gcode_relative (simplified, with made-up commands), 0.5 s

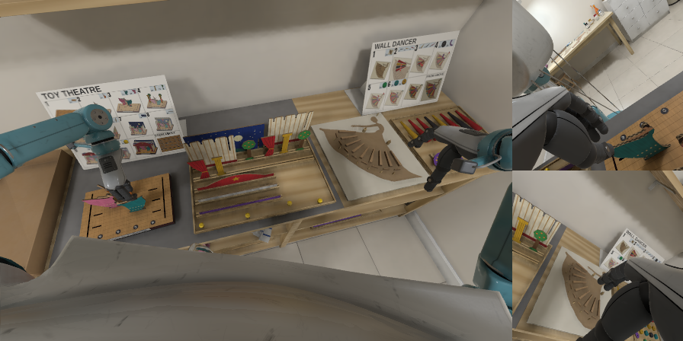R 395 -340 1074, 0 0 -100, 100 0 0, 96, tips 15 -12 123, 21 106 124, 4 106 125. L 308 419 903, -8 -4 -100, 86 51 -8, 14, tips 15 -32 125, 22 -61 125, 4 -61 125. Base. Head 7 60. Camera 100 8 1469, 50 6 -86, 12 -99 0

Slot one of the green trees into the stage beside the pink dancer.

T2 G91 G1 X29.6 Y-38.7 Z9.8 A-0.5 B0.3 C19.6 S13.5
